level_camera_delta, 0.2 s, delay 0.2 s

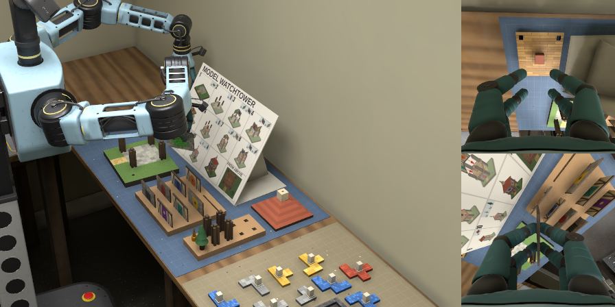R -150 1122 1840, 0 100 -1, -34 -1 -94, 0, tips 19 -6 129, 19 7 130, -19 6 130, -19 -6 130. L -161 1161 2226, 0 100 0, 52 0 -85, 34, tips 19 25 131, 19 -25 131, -19 -25 131, -19 25 131. Base. Camera 1305, 0 54 84, 100 0 0

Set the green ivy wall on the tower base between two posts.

R420500597500438500500t500527481i500459463m500459463r500540463 L500500500500500500501t500500500i500500500m500500500r500500500 B500500500
